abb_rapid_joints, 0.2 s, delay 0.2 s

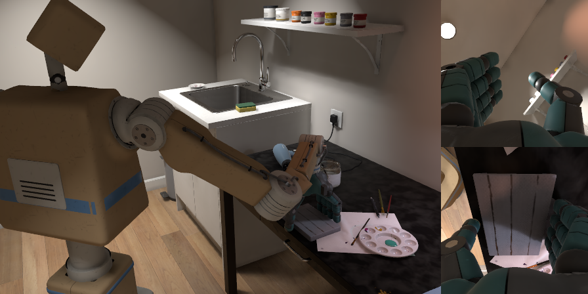R joints 13 53 81 52 -95 42, 455 -569 777, 1 -1 -100, 70 -71 2, 140, tips 0 -84 180, 43 82 183, 14 82 183, -14 82 183, -43 82 183. L joints 29 20 52 -14 91 88, 595 235 1091, 16 -55 82, 1 -83 -56, 55, tips 0 42 181, 43 -39 184, 14 -39 184, -14 -39 184, -43 -39 184. Torso joints 490. Camera -755 -709 1525, 87 33 -37, 33 -94 -5
T_ROB_R: MoveAbsJ [13.0,53.1,81.2,51.6,-94.6,42.1], vmax, fine, tool0;
T_ROB_R: g_MoveTo 140.2;
T_ROB_R: Set_thumb [0.0,-84.4,180.5];
T_ROB_R: Set_index [42.7,81.6,183.3];
T_ROB_R: Set_middle [14.2,81.6,183.3];
T_ROB_R: Set_ring [-14.2,81.6,183.3];
T_ROB_R: Set_little [-42.7,81.6,183.3];
T_ROB_L: MoveAbsJ [29.4,20.3,51.9,-13.7,90.8,87.8], vmax, fine, tool0;
T_ROB_L: g_MoveTo 55.2;
T_ROB_L: Set_thumb [0.0,42.3,180.6];
T_ROB_L: Set_index [42.7,-38.6,183.8];
T_ROB_L: Set_middle [14.2,-38.6,183.8];
T_ROB_L: Set_ring [-14.2,-38.6,183.8];
T_ROB_L: Set_little [-42.7,-38.6,183.8];
Set_torso [490.4];

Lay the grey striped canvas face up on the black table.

T_ROB_R: MoveAbsJ [13.1,54.6,82.7,53.2,-95.8,43.2], vmax, fine, tool0;
T_ROB_R: g_MoveTo 147.6;
T_ROB_R: Set_thumb [0.0,-88.4,180.5];
T_ROB_R: Set_index [42.7,85.6,183.3];
T_ROB_R: Set_middle [14.2,85.6,183.3];
T_ROB_R: Set_ring [-14.2,85.6,183.3];
T_ROB_R: Set_little [-42.7,85.6,183.3];
T_ROB_L: g_MoveTo 55.3;
T_ROB_L: Set_thumb [0.0,42.6,181.0];
T_ROB_L: Set_index [42.7,-38.8,183.8];
T_ROB_L: Set_middle [14.2,-38.8,183.8];
T_ROB_L: Set_ring [-14.2,-38.8,183.8];
T_ROB_L: Set_little [-42.7,-38.8,183.8];
